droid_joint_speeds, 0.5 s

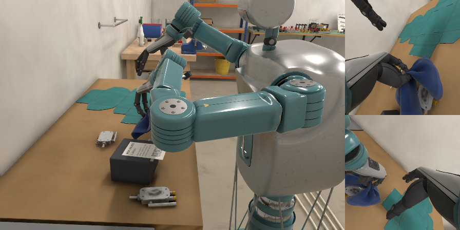R joints 125 39 -79 125 82 -98 84, 456 -122 1075, 0 0 -100, 100 0 0, 96, tips 15 -12 123, 21 106 124, 4 106 125. L joints 96 20 -76 115 58 -81 56, 477 -31 955, 2 -2 -100, -80 59 -3, 3, tips 23 -40 123, 29 -59 126, 4 -56 123. Torso joints 211. Base. Camera 385 844 1331, 1 -92 -40, -100 -2 2

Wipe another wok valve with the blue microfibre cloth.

[0.00, 0.00, 0.00, 0.00, 0.00, 0.00, 0.00, 0.00, 0.000, 0.000, 0.000, 0.000, 0.000, 0.000, 0.000, 0.000, 0.000, -0.24, 0.06, -0.17, 0.19, -0.30, 0.09, 0.07, 1.00, 0.000, -0.002, -0.001, 0.000, 0.000, 0.000, 0.000, 0.002, 0.001, 0.000, 0.000, 0.000, 0.000]
